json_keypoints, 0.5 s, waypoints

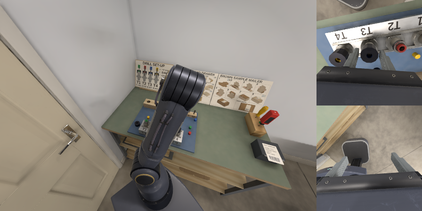R 391 -279 1196, 0 0 -100, 0 -100 0, 110. L 319 369 976, 0 0 -100, -34 94 0, 51. Base. Head 54 45. Camera 21 65 1597, 42 57 -71, 80 -59 0
{"right": {"points": [391.4, -279.1, 1316.4, 391.2, -214.0, 1196.5, 391.1, -344.0, 1196.4]}, "left": {"points": [319.8, 369.0, 1095.5, 307.4, 402.5, 975.6, 331.6, 335.5, 975.5]}, "base": [0.0, 0.0, 0.000], "head": [0.934, 0.784]}

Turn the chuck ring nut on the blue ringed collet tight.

{"right": {"points": [391.1, -278.9, 1316.5, 391.0, -213.8, 1196.6, 391.0, -343.8, 1196.5]}, "left": {"points": [319.7, 368.9, 1095.4, 310.0, 393.1, 975.5, 328.6, 344.9, 975.4]}, "head": [0.932, 0.783]}
